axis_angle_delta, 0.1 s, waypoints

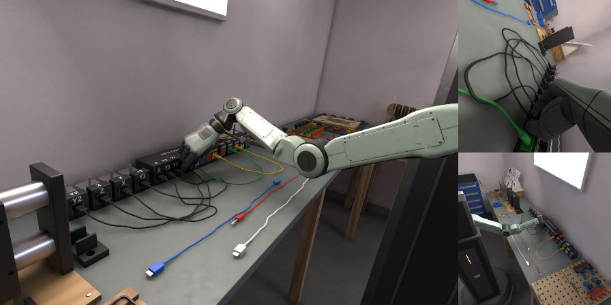R 70 -760 43, 2 -50 -87, 100 3 0, 3, tips 21 41 149, 21 72 151, 8 54 75, -14 52 67. Base. Camera 753 -140 425, -79 -52 -33, -57 81 9

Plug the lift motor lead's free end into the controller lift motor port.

position: -0.1 0.2 0.1; rotation: 0.45 0.36 0.82 0.3; thumb: 0.0 -0.1 0.0; index: 0.0 0.0 0.0; middle: 0.0 0.0 0.0; ring: 0.0 -0.1 0.0
